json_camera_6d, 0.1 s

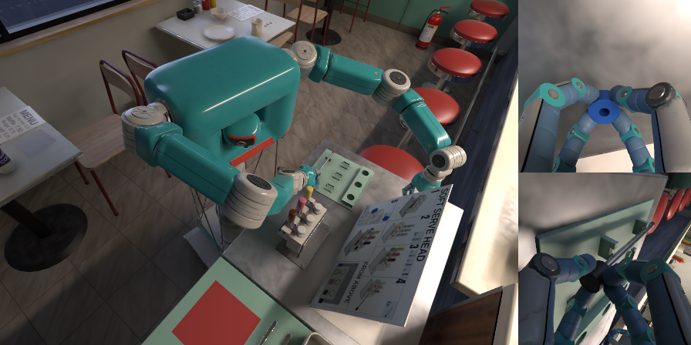R 206 9 1019, 55 -10 83, 73 -42 -54, 14, tips 0 -19 123, 8 0 116, 0 8 116, -20 0 122. L 550 91 977, -5 62 78, 99 15 -6, 18, tips 0 15 121, 16 0 121, 0 -16 121, -16 0 121. Base. Camera 1699, 4 -62 -79
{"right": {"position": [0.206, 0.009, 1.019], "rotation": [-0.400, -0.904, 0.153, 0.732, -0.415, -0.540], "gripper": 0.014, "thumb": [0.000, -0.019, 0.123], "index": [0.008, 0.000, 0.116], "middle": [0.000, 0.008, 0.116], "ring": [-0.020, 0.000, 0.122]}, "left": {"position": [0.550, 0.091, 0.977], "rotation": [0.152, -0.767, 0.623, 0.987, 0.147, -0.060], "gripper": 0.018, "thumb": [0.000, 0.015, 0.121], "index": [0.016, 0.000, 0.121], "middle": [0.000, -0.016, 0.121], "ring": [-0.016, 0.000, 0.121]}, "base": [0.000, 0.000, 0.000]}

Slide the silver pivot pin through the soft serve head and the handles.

{"right": {"position": [0.202, -0.003, 0.999], "rotation": [-0.416, -0.902, 0.116, 0.705, -0.400, -0.586], "gripper": 0.000, "thumb": [0.000, 0.002, 0.110], "index": [-0.003, -0.001, 0.109], "middle": [-0.001, -0.004, 0.109], "ring": [0.009, -0.001, 0.103]}, "left": {"position": [0.558, 0.070, 0.960], "rotation": [0.152, -0.768, 0.622, 0.987, 0.147, -0.060], "gripper": 0.003, "thumb": [0.000, -0.006, 0.108], "index": [-0.013, 0.000, 0.101], "middle": [0.000, 0.014, 0.101], "ring": [0.013, 0.000, 0.101]}, "base": [0.000, 0.000, 0.000]}
